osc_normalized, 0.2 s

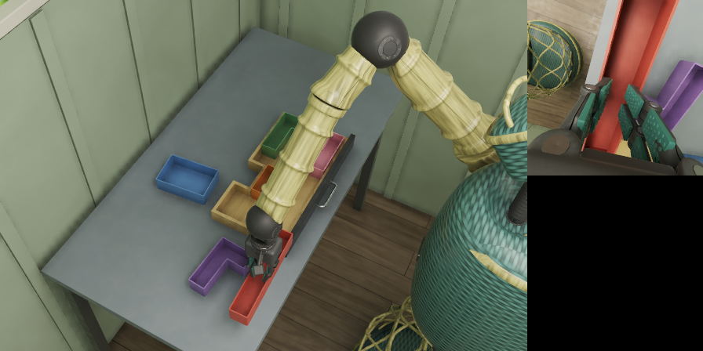R 558 151 136, 0 0 -100, 100 -4 0, 29. Camera 270 865 1553, 23 -56 -80, -91 -41 2

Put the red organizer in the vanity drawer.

[0.019, -0.345, 0.039, -0.003, 0.000, -0.012, 0.47]
